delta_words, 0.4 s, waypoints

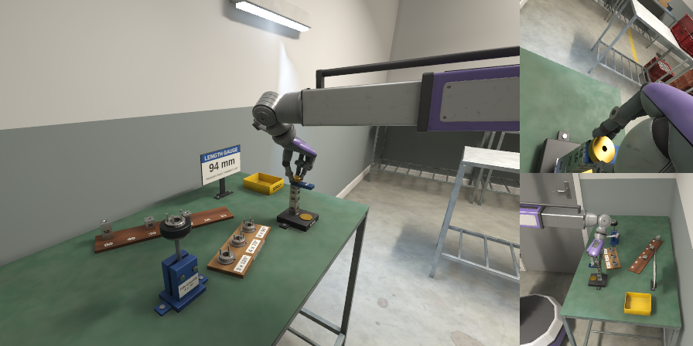R 112 257 709, 0 100 0, 87 0 49, 20, tips 8 26 121, 25 59 122, 11 64 123, -8 29 64, -17 31 56. Base. Camera 400, 0 33 94, 100 -1 0

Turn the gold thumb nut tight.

R near 2 cw 7 close 15t518533485i496482494m493477489r500500499l500500501 B500500500
